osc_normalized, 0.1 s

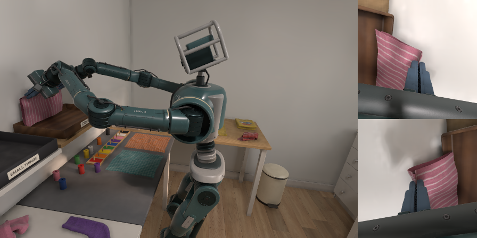R 750 -27 484, 83 1 -56, -56 0 -83, 2. L 753 166 483, 82 0 -57, 57 0 82, 2. Base. Camera 19 927 732, 10 -93 -35, -99 -13 6

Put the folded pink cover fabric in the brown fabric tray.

[-0.019, -0.002, -0.033, 0.003, 0.032, 0.000, 1.00, -0.021, 0.001, -0.032, -0.002, 0.039, 0.000, 1.00, 0.000, 0.000, 0.000]
